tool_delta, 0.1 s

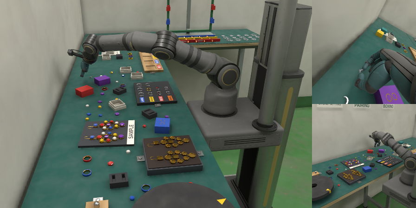R -340 467 1231, -34 94 -3, -8 0 100, 5, tips 15 25 90, 15 50 92, 6 37 57. Base. Camera 504, 0 45 90, 100 0 0

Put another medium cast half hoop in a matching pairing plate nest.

R500498499500500500496t500502499i500497499m500500500 B501535498
